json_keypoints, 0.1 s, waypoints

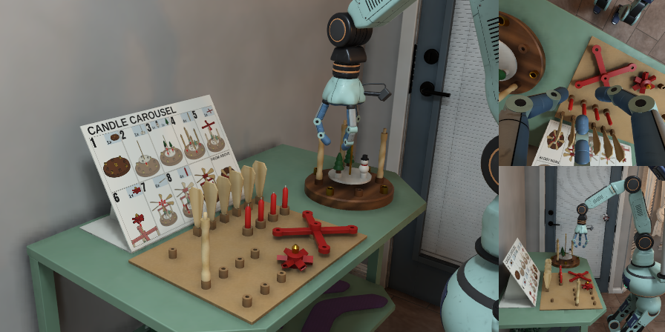R 391 -96 1048, 1 1 -100, 9 100 1, 40, tips 0 -28 147, 24 14 147, -24 14 147. Base. Camera -200 1002 1436, 58 -74 -35, -79 -62 2
{"arm": {"points": [390.2, -96.9, 1168.0, 388.5, -126.2, 1047.8, 394.0, -66.4, 1048.1], "thumb": [0.0, -28.0, 146.9], "index": [24.4, 13.8, 146.9], "middle": [-24.1, 14.4, 146.8]}, "base": [0.0, 0.0, 0.000]}

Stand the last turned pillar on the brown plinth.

{"arm": {"points": [415.5, 48.8, 1159.3, 413.3, 20.8, 1038.9, 419.3, 80.5, 1039.8], "index": [25.3, 14.3, 146.9], "middle": [-24.0, 14.4, 146.9]}, "base": [-0.4, -0.3, 0.000]}
